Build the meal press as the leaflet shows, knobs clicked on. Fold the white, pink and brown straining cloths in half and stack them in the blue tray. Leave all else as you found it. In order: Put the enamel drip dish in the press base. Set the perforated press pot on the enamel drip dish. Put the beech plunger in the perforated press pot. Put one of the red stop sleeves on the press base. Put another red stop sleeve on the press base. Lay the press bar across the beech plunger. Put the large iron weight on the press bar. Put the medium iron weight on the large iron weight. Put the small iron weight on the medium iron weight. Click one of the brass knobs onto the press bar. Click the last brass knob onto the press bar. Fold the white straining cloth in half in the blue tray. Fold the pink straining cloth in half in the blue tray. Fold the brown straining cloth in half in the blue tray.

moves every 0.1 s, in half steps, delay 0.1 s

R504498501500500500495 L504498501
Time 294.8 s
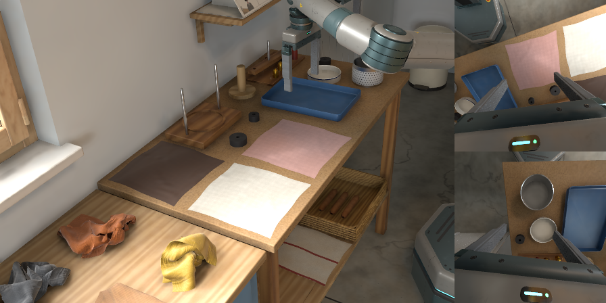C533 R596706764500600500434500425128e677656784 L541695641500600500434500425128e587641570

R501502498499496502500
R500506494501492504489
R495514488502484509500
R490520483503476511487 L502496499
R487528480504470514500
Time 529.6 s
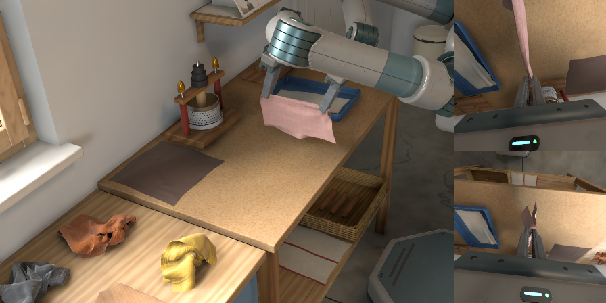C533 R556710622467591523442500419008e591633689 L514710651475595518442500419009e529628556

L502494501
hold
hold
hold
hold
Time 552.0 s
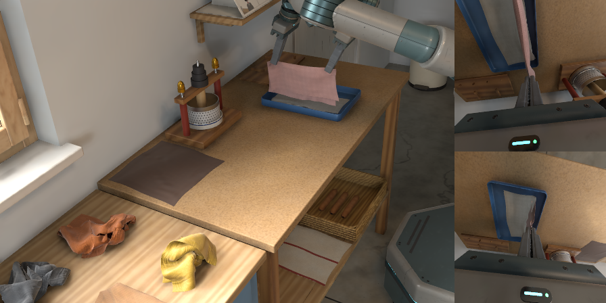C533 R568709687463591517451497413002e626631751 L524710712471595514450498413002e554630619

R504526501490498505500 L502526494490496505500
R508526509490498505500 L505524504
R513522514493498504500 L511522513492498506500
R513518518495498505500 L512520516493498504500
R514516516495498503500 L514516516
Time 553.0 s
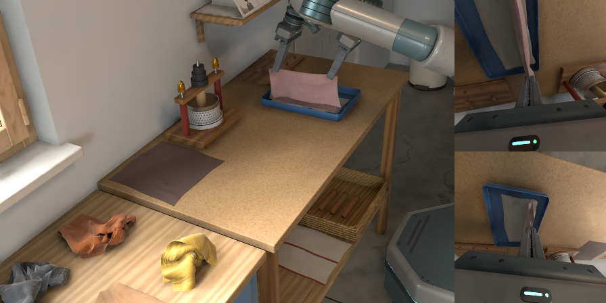C533 R570717690458591509454487412002e628637761 L526718714466594505453488413002e555632628

hold
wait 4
R504498501
L504498501
hold
hold
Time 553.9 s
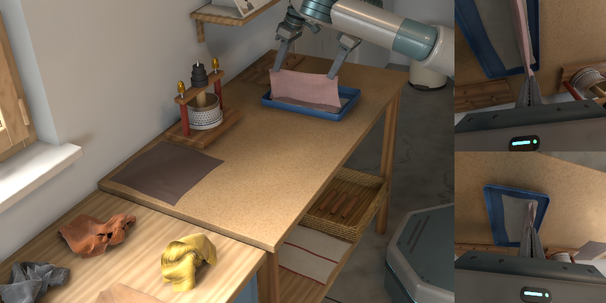C533 R571717691458591509453487412002e628638762 L526718714466594505453488413002e555632629

hold
L502496501
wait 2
R502500501499502502500 L503500503498502499500
R501502498499504502500 L505502504498504499500
R499506496499506502500 L506508508498508501500
R499510496497508503500 L505510510498510501500
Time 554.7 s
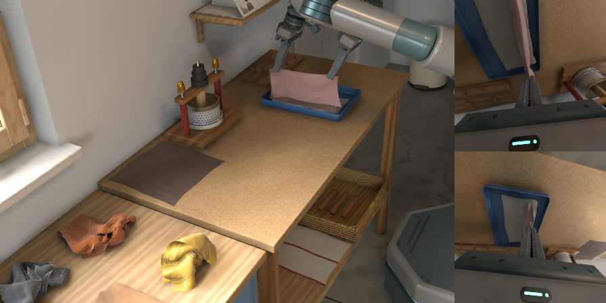C533 R571718690458590509453487413002e628638762 L526718715467594505452487413002e555632630

R499514496497510503500 L507512510498510501500e501506517
R502516501495510503500 L509514513496508501500
R505518505495508503500 L513514514495506503500
R508516509495506505500 L512514516495504503500
R511514513495502505500 L512514516495502505500
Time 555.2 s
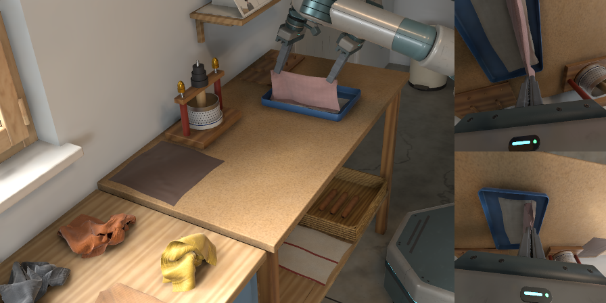C533 R570721690457590510448484416002e627640761 L527721717466594505447485416002e556632632

R511512513493502504500 L512514516495502505500
R511512513493500504500 L512514516495502505500
R511512512 L511512513493500504500
R509510511495500503500 L511510512495500505500
R509508511495500503500 L509508511495500505500
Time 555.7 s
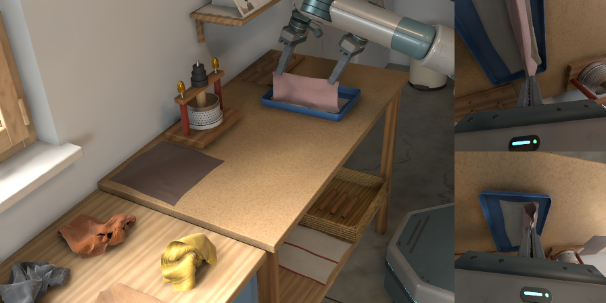C533 R572724693455589506448479417002e629643766 L529724720463593501447480418002e557634638

R508506509 L508504509
R507504506497500503500 L507504506498500501500
hold
hold
hold
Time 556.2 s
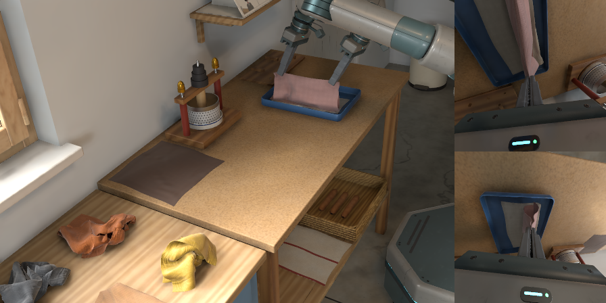C533 R573725694453588505448477418002e630645769 L530726721462593499447478418002e558634642

hold
R504498501 L504496501499500502500
R505496504 L505494504
R506494508499500502500 L506490508499500504500
R507494510 L507488510
R509494513501500504500 L509486513501500504500
R511494513 L511486513501500504500
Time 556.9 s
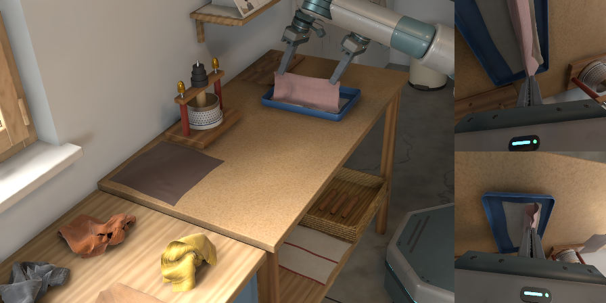C533 R574725695453588504448476418002e631645770 L531725722461592499448477418002e558634643

R511494513501500504500 L511486512501500504500
R511494512 L512488510501500504500
R508494509 L508490509
R507494506 L507492506
L503494503499500502500
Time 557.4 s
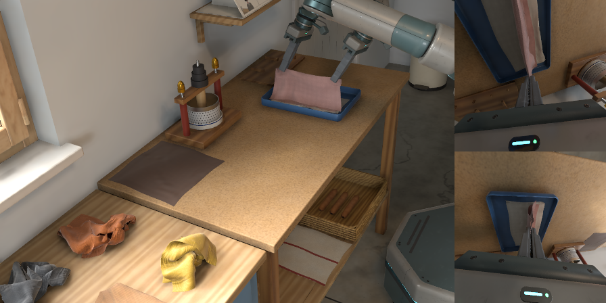C533 R575724698451587505449475418002e633644773 L533723725459591500448476418002e560632645

hold
R502498501
hold
R502498501499500502500
hold
hold
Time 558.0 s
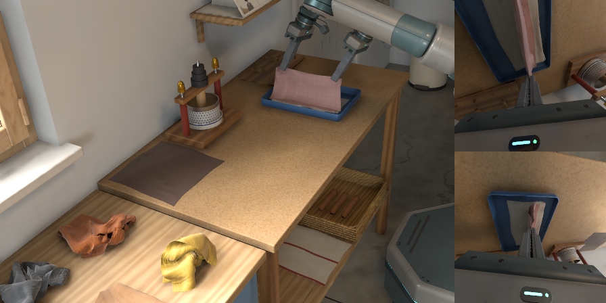C533 R575723698451587505449475418002e634644773 L533722725458591499448475418002e560632645

hold
R501498498502500501500 L502496499501500502500
R501498498501498502500 L501492496
R501496496503498505500 L500488494503498505500
R501494496503498505500 L500484494503498505500
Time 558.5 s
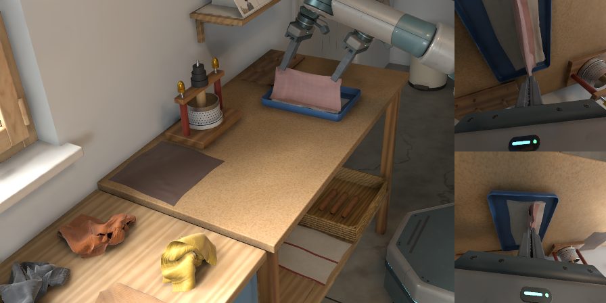C533 R575723698450586505449475417002e633644773 L533722725457590500449475418002e560632645

R500494494505498505500 L500482492505498505500e504486495
R500494494504498507500 L498480491505498505500
R500494494504498507500 L498480491504498507500
R499494496 L498482493
R499494498503500505500 L501486496503498505500
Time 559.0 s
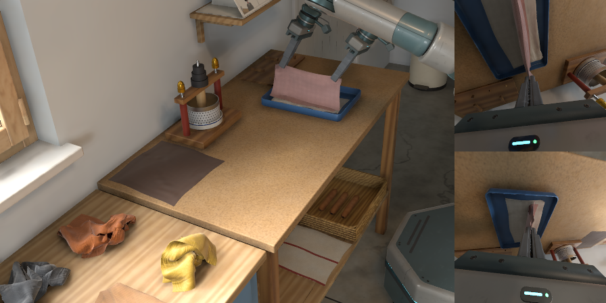C533 R575723697446584506451475416002e633644772 L532719724454589502451476416002e560629643

R501496498503500503500 L501488496
hold
R502498499
hold
hold
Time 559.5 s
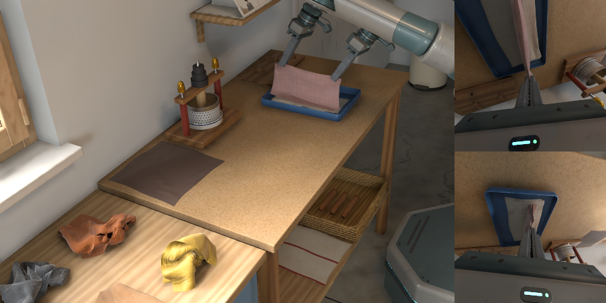C533 R575722697445583508452476416002e632643770 L532717723452588502452476416002e561627642

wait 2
R502496499502498501500 L501494498502500501500
R502496499504498501500 L501492496504500501500
R503496497506498500500 L500488492508500500500
R504494495508496500500 L501484488510498501500
R502494494511494499500 L497484482513496499500
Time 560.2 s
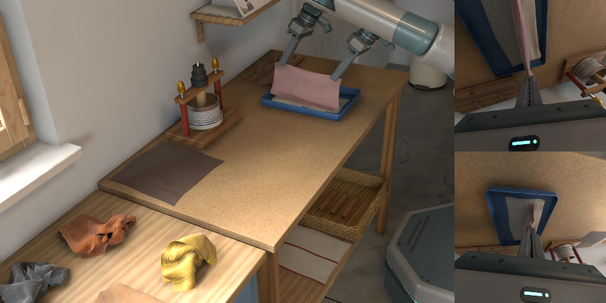C533 R575722697445583509453477415002e632642770 L532717723452588504452477415002e560627641

R500494494511492499500 L495486480513494498500
R500494494511492499500e495482482 L492490477511490497500
R500494494511490499500 L490492476509490496500
R500494494509490496500 L490494476507488498500
R500496494509490496500 L488494476507490498500
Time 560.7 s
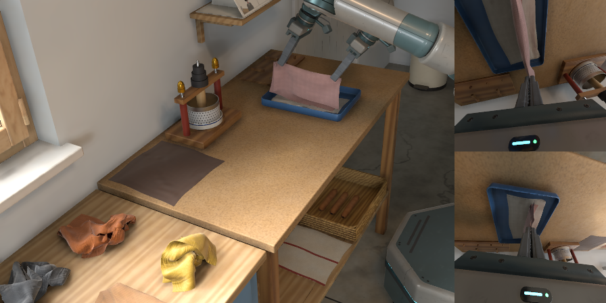C533 R574721696445583512457484411002e630639766 L530715719453588509455485412002e558626633

R499496496507490498500 L491496479507490498500
R499496496507492498500 L491496481505492497500
R501496496504492499500 L494496484505492497500
L497496489
R502498499
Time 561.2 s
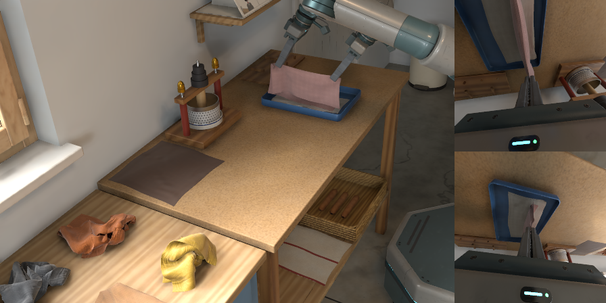C533 R574721695446583513462489408002e630637764 L528714715454588510461490409002e557627628

L501498496
hold
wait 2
R501496498502500499500 L502496499
R499494496503500497500 L501496498502500499500
R498492493505502495500 L499494496505502497500
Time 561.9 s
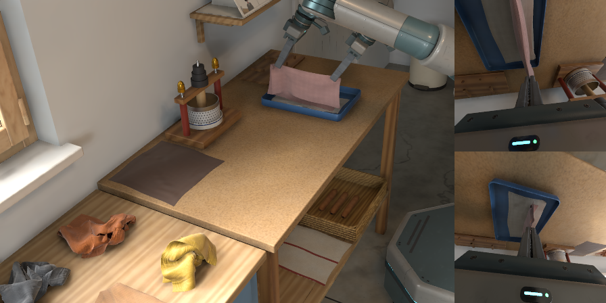C533 R574721694446583512463490408002e630637764 L528714714455589510462491408002e557627627

R496490491505502495500 L496492493
R493488488505504495500 L495492490505502495500
R494488486505504495500 L495492490505502495500e496502478
R492490483504504495500 L493494490505504495500
R490494483503504497500 L495496490
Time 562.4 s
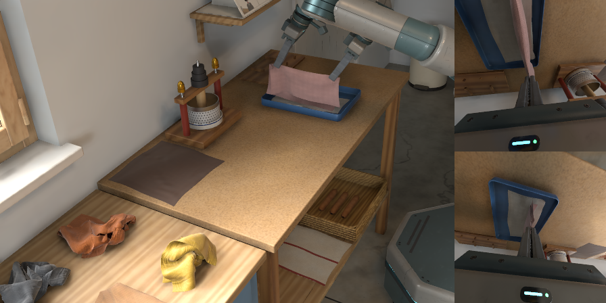C533 R572719693449584516461494408002e628635759 L526713712457589513461494408002e556627623

R492494485 L495496490503504497500
R493496488502502499500 L495498490
R495496490
R496498493 L497498495
hold
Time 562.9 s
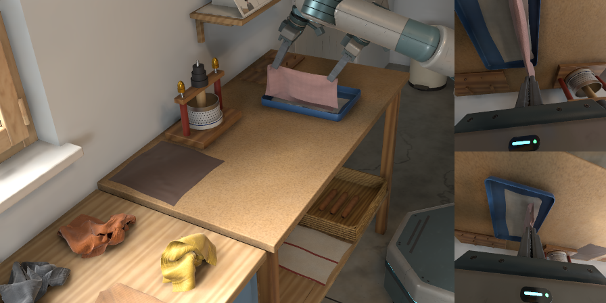C533 R570719690451585519459497409002e626634754 L525713710459590516458497409002e555628618

R501498496500500500500
R502498499
hold
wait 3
R503500503498500499500 L504500501498500499500
R505502505 L505504504
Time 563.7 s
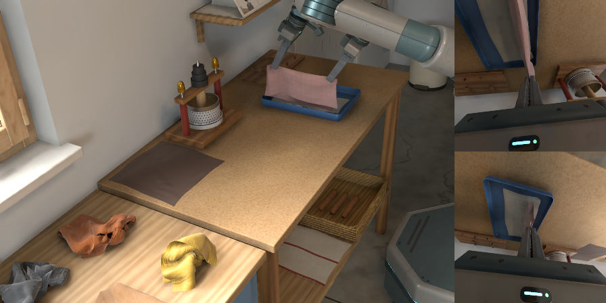C533 R570719689451585519459497409002e625634753 L524713710459590516458497409002e555628618

R508506509494500500500 L506510508494500500500
R509508513492500500500 L507514510492500500500
R512510516491500502500 L510516515492500500500
R513510518491500502500 L513516518491500502500
R515512519491500502500 L515514521491500502500
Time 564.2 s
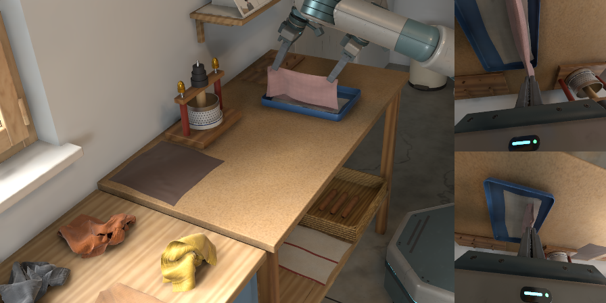C533 R571720691452586516459494409002e626636757 L525715711460591513458494409002e555629622

R515510521491500502500 L515514521491500502500
R515510521493500502500 L516512523493498502500
R515510521493500502500 L516514523493500502500
R513512518491500502500 L515514521493500504500
R513512518491500502500 L515514521491500504500
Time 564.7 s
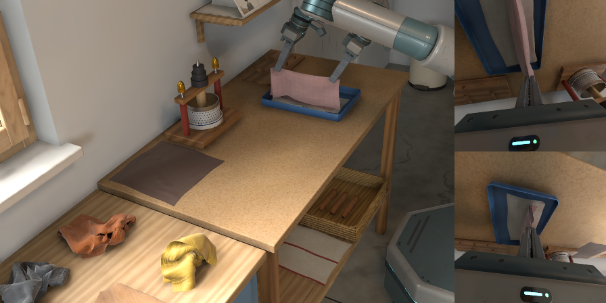C533 R573722694450586511459488410002e629639764 L527718716459591508459489410002e556630630

R513514518489500503500 L515516519491500504500
R513514518491500504500 L515516521489500503500e512506553
R512514518489500503500 L513516518489500503500
R512514516491500504500 L512516518489500503500
R511512513491500504500 L511514513491500504500
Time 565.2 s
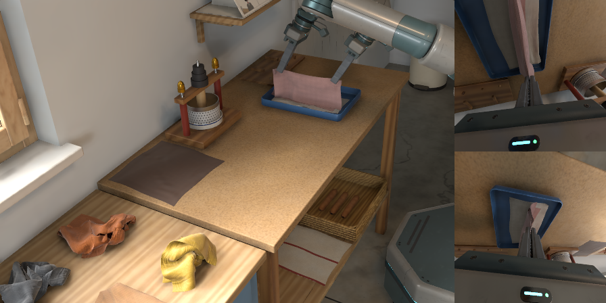C533 R575725698449586506459482411002e633643772 L530722720457590502459482411002e558631639

R511510512493500502500 L509512513493500502500
R508508509493500502500 L508508509
R507506506 L507506506496500501500
L505504504
hold
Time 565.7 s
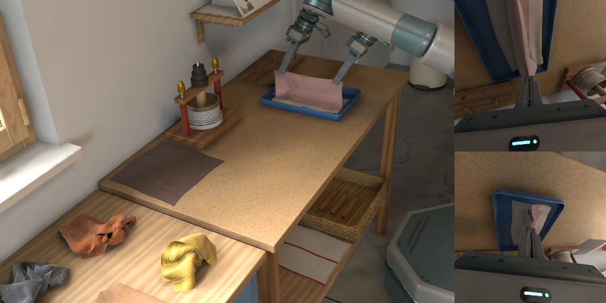C533 R577728700448585501459476412002e636647777 L531724722456590497459477412002e560632645

hold
hold
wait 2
R501494496501502498500 L501492498500502500500
R500488494 L499488496502502499500
R496480491503502497500 L498478493504504495500
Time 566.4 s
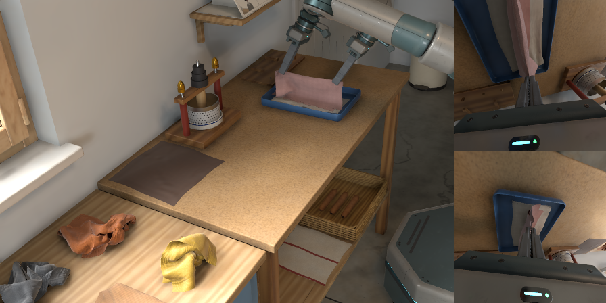C533 R577728701448585501459476412002e636647777 L532725722456590496459476412002e560632646

R496472486504504495500 L496474491506506493500
R494468484504504493500 L497468489507506491500
R493464479505506491500 L496464486507506490500
R493460479507506491500 L494462484509506490500
R493460481507506491500e487460459 L492462483509506490500
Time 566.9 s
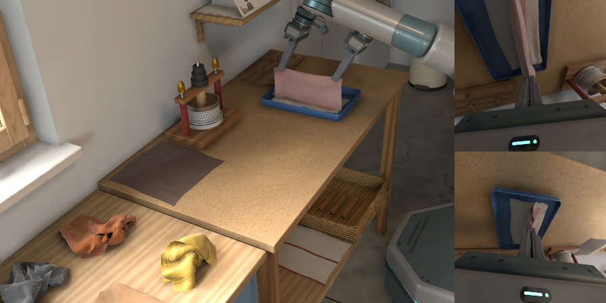C533 R576723698451587504456480412002e634642773 L531720721460591501455481413002e558631640

R493460479507504491500 L491464481509504490500e492492454
R491460479507502491500 L490466478509502490500
R490462476509502492500 L490468476509500490500
R490464476509502492500 L487472473509500492500
R489466474509500492500 L485478471508498494500
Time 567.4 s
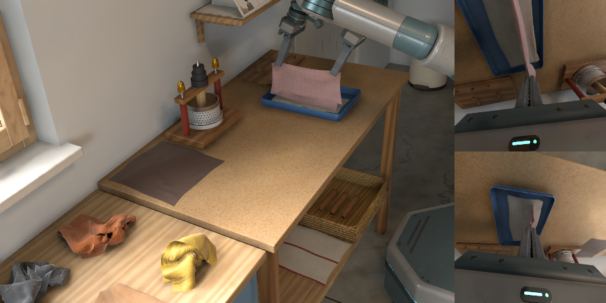C533 R574716694456589510453487413002e631635765 L528714717466594508452490413002e556629630

R487468473509498492500 L484484468505498495500
R484476470508496494500 L484492468505496495500
R484486470505496495500 L482498468503496497500
R484494470505496497500 L485502471502496499500
R486500475502496499500 L486502475
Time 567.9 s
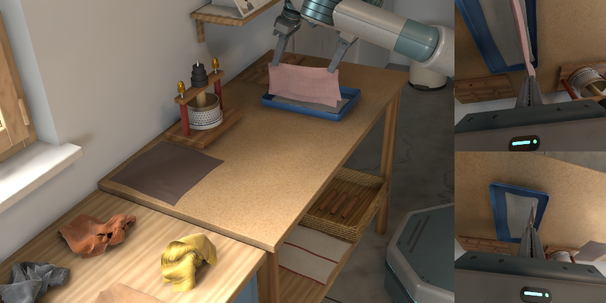C533 R570711689461591514453494412002e628631756 L525711711470595511453495412002e555629621

R489502480502496501500 L491502481500496500500
R494502486500496500500 L494500486
R496502491
R499500496500498500500 L499498496
hold
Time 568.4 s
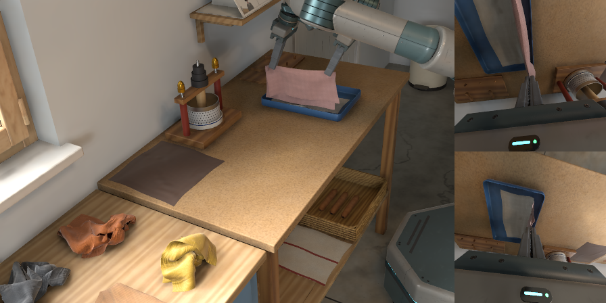C533 R568711685461591515455495411002e626631752 L522712707470595511455496411002e554630617

hold
hold
hold
L504498501502500501500
hold
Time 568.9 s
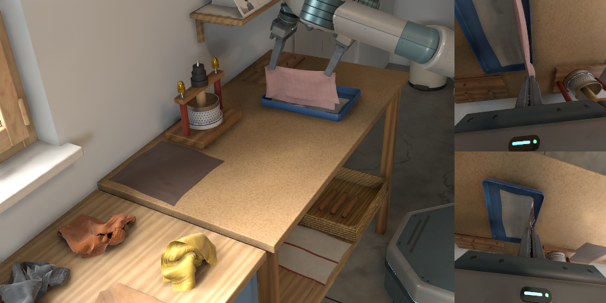C533 R568711685461591514456495410002e625631751 L522712707470595511455496411002e554630617

R504500501 L504500501
R506504502502500499500 L505504504502500499500
R507508504 L509508507
R508512509504502499500 L511512512502500499500
R509514511 L512514516502502499500
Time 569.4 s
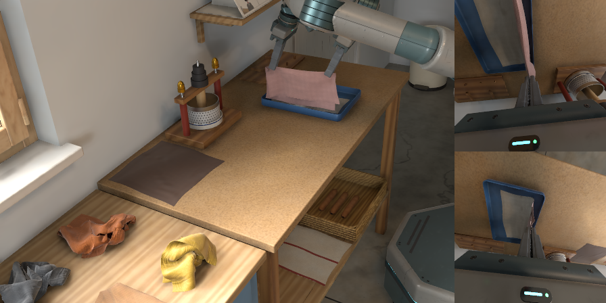C533 R568712685462591515456497410002e625632751 L523713708470595512455497411002e554631617

R513516514502504499500 L515516519e499508518
R514516516 L517516521502504501500e500506523
R514516516500506500500 L518514524500504500500
R512516516499510502500 L518514524500506500500
R509518511499512502500 L518514524500508500500
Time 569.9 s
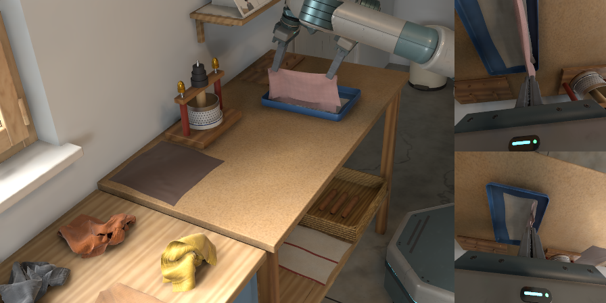C533 R570715688463591517453498412002e625633752 L525716711471595514453498412002e553632619

R508518509498514501500 L518514524500512500500
R507518506498516501500 L516514525499514502500
R508518509498514501500 L516512525499514502500
R511516513497510503500 L518512526498512501500
R512514516495506503500 L518512524498510501500
